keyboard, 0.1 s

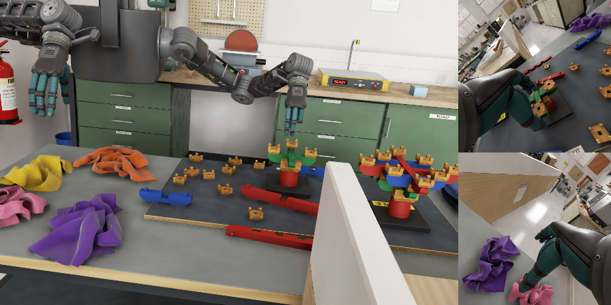R -390 244 927, 0 100 0, 2 0 -100, 96, tips 15 -12 123, 21 106 124, 4 106 125, -13 107 122. L 224 354 1262, 0 100 -2, 11 2 99, 70, tips 15 -4 124, 24 -90 126, 7 -90 126, -10 -40 64. Base. Camera 549, 2 34 94, 100 -7 0

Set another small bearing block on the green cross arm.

L> a13 f11 w15 e1
